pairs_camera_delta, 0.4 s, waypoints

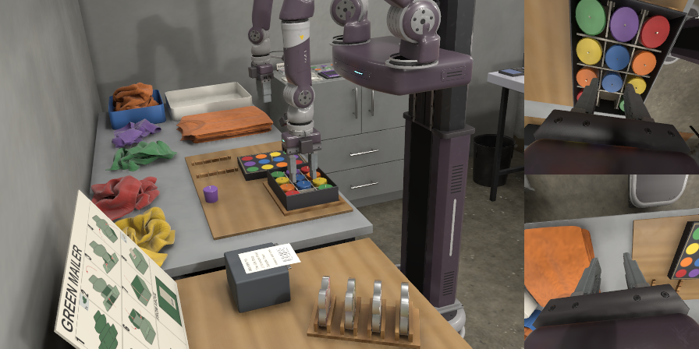R 8 -278 1808, 8 91 40, 36 34 -87, 42. L 110 2 1359, 8 91 40, 96 -17 21, 46. Base. Camera 634, -8 -91 -40

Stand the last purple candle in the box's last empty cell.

R: position x=+0 y=+0 z=+0 | L: position x=-140 y=-9 z=+9 rotation rx=+0.0 ry=+0.0 rz=-0.1 | base forward=+0 left=+0 turn_left=+0.0
